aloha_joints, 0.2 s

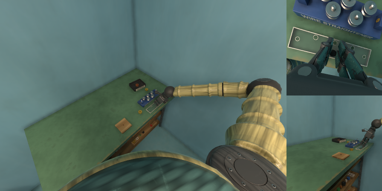R joints 72 70 77 107 61 40 27, 697 -402 35, 39 17 -90, 39 -92 0, 17. Torso joints 847. Base. Camera 125 -31 845, 63 -26 -73, -37 -93 0
[1.253, 1.222, 1.337, 1.873, 1.065, 0.695, 0.478, 0.15, 0.847, 0.000, 0.000, 0.000]

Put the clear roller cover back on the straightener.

[1.281, 1.238, 1.340, 1.897, 1.088, 0.720, 0.466, 0.00, 0.847, 0.000, 0.000, 0.000]
